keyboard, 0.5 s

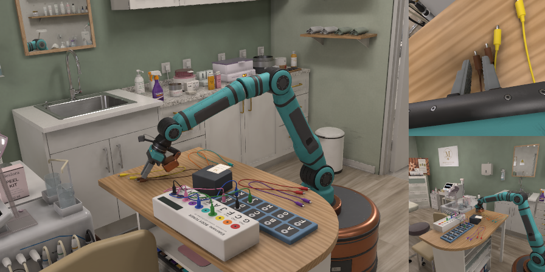R -296 705 1631, -54 83 -14, -26 0 97, 19. Base. Camera 740, -2 32 95, 100 6 0

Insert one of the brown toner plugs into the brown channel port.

> d1 f9 x19
